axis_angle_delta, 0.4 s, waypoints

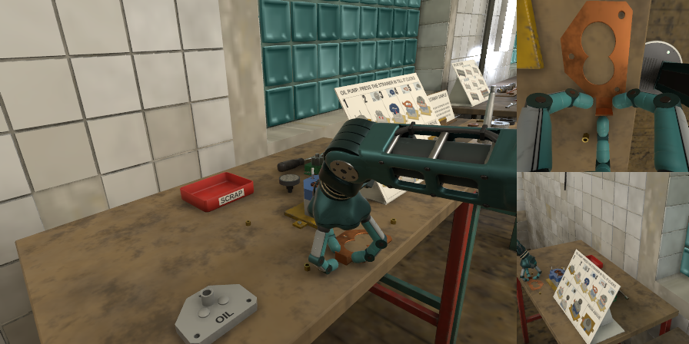R 421 -10 1, 1 -11 -99, -92 38 -5, 33, tips 0 -25 136, 21 12 136, -22 12 136. Base. Camera 101 353 346, 79 -51 -34, -56 -83 -8

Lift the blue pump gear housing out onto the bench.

position: 0.0 0.0 2.8; rotation: -0.17 0.04 -0.98 0.5; gripper: 6.1; thumb: 0.0 -1.4 1.0; index: 1.5 0.8 1.3; middle: -1.5 0.9 1.3
base: 0.0 0.0 0.0
